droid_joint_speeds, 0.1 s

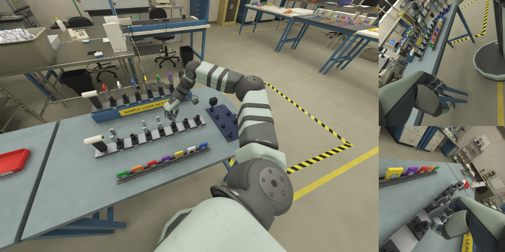R joints 107 56 75 80 64 -36 -134, 516 -286 116, 2 -1 -100, 23 97 -1, 12, tips 14 27 104, 17 52 105, 4 51 105, -10 48 102. L joints 157 26 -90 115 -65 -47 -100, 197 481 159, -8 9 -99, -61 79 12, 30, tips 13 -18 104, 17 -60 105, 3 -60 105, -11 -61 103. Torso joints 713. Base. Head -41 50. Camera 111 -50 602, 48 -42 -77, -66 -75 0

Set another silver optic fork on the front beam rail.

[-0.11, -0.03, -0.07, -0.02, -0.11, 0.03, -0.05, 1.00, 0.000, 0.000, 0.000, 0.000, 0.000, 0.000, 0.000, 0.000, 0.000, 0.000, 0.000, 0.000, 0.00, 0.00, -0.01, 0.01, 0.00, 0.00, -0.01, 0.63, 0.000, 0.000, 0.000, 0.000, 0.000, 0.000, 0.000, 0.000, 0.000, 0.000, 0.000, 0.000, 0.000, 0.000, 0.000, 0.00, 0.00, 0.00]
